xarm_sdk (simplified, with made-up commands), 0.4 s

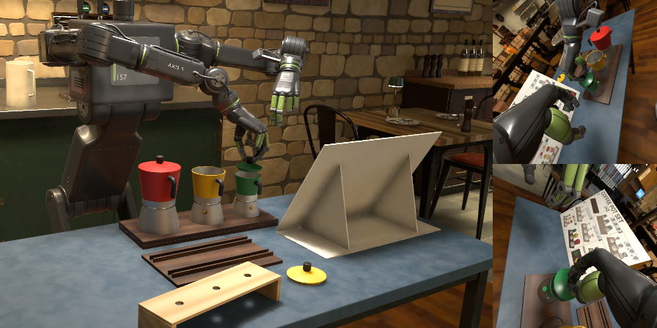R 544 94 174, 0 0 -100, 65 76 0, 9, tips 15 34 123, 24 57 125, 6 59 125, -10 42 56, -22 42 51. L 474 251 249, -1 0 -100, -64 77 1, 39, tips 15 -20 124, 23 -74 125, 6 -74 125, -10 -40 66, -21 -39 60. Base. Camera 1726 -921 567, -74 63 -26, 63 77 6
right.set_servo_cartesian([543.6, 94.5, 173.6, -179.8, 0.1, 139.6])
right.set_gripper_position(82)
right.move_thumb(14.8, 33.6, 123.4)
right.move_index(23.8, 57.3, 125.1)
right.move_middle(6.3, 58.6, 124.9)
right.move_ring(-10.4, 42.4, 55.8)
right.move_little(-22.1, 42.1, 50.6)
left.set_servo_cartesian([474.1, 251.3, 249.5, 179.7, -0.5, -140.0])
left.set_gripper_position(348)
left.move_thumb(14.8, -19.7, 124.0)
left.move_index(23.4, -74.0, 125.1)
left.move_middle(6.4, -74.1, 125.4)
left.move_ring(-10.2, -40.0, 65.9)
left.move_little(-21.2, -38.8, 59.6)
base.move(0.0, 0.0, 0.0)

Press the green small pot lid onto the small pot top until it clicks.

right.set_servo_cartesian([543.9, 93.9, 173.6, -179.8, 0.1, 139.6])
right.set_gripper_position(0)
right.move_thumb(17.7, 47.7, 119.4)
right.move_index(22.3, 49.0, 122.2)
right.move_middle(6.1, 52.5, 122.4)
right.move_ring(-10.6, 42.5, 55.7)
right.move_little(-21.7, 42.1, 50.5)
left.set_servo_cartesian([474.0, 251.0, 249.6, 179.7, -0.4, -140.0])
left.set_gripper_position(349)
left.move_thumb(14.9, -19.9, 124.4)
left.move_middle(6.4, -74.9, 125.2)
left.move_ring(-10.2, -40.0, 65.8)
left.move_little(-20.9, -38.8, 59.7)
base.move(-0.2, -0.1, 0.0)
